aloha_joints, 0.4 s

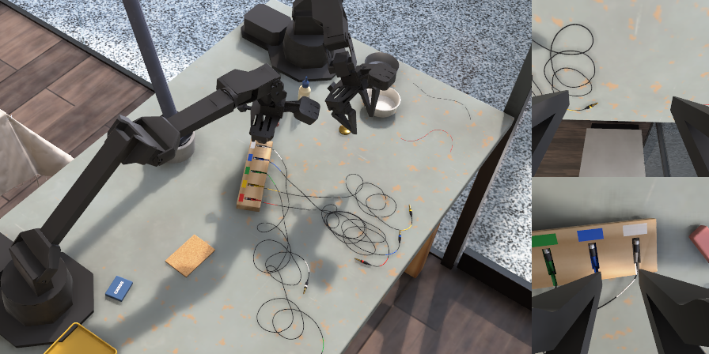R joints 76 49 41 5 85 50, 181 102 78, -7 11 -99, -43 90 13, 24. L joints 50 -5 118 -28 52 64, 354 234 132, 47 1 -88, 1 100 2, 66. Camera 821 -881 1338, -34 54 -77, 81 59 5
[0.877, -0.082, 2.063, -0.486, 0.903, 1.114, 1.00, 1.329, 0.860, 0.708, 0.096, 1.484, 0.879, 0.36]

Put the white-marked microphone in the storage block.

[0.877, -0.082, 2.063, -0.486, 0.903, 1.114, 1.00, 1.318, 0.759, 0.775, 0.016, 1.578, 0.848, 0.92]
